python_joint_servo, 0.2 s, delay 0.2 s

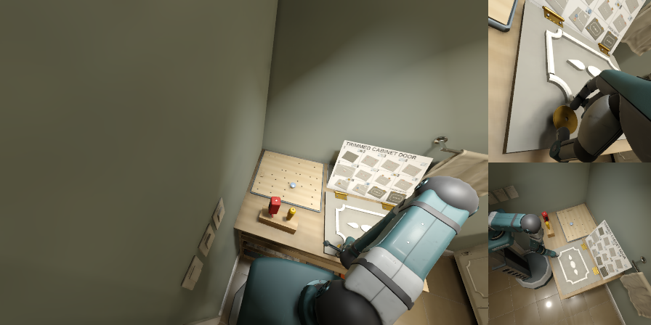R joints 35 69 133 -59 0, 352 -183 41, 0 0 -100, 82 -57 0, 20, tips 17 22 107, 17 69 108, 6 45 63. Torso joints 821. Base. Camera 13 194 967, 60 18 -78, 28 -96 0
arm.servo_j([0.605, 1.203, 2.324, -1.027, 0.002])
arm.gripper.move(0.020)
arm.move_thumb(0.017, 0.022, 0.107)
arm.move_index(0.017, 0.069, 0.108)
arm.move_middle(0.006, 0.045, 0.063)
torso.move(0.821)
base.move(0.000, 0.000, 0.000)

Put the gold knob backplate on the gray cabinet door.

arm.servo_j([0.613, 1.210, 2.308, -1.005, 0.030])
arm.gripper.move(0.004)
arm.move_thumb(0.016, 0.025, 0.106)
arm.move_index(0.018, 0.063, 0.106)
